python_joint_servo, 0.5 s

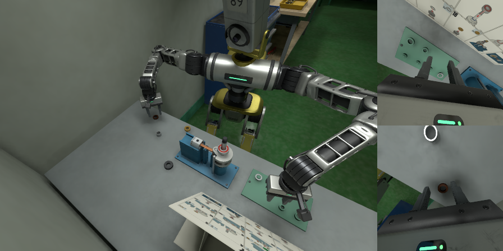R joints 108 120 -114 137 -102 90 -20, 206 -415 65, 1 0 -100, 62 -79 0, 51. L joints 110 44 -116 90 -75 79 51, 490 241 132, 0 0 -100, 16 -99 0, 39. Torso joints 348. Base. Camera 786 74 764, -60 -29 -75, -38 92 -5
right.servo_j([1.879, 2.097, -1.982, 2.391, -1.780, 1.579, -0.344])
right.gripper.move(0.051)
left.servo_j([1.928, 0.761, -2.030, 1.577, -1.309, 1.373, 0.887])
left.gripper.move(0.039)
torso.move(0.348)
base.move(0.000, 0.000, 0.000)

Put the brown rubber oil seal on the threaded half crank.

right.servo_j([1.848, 2.214, -1.989, 2.364, -1.827, 1.550, -0.482])
left.servo_j([1.929, 0.761, -2.030, 1.577, -1.309, 1.374, 0.888])
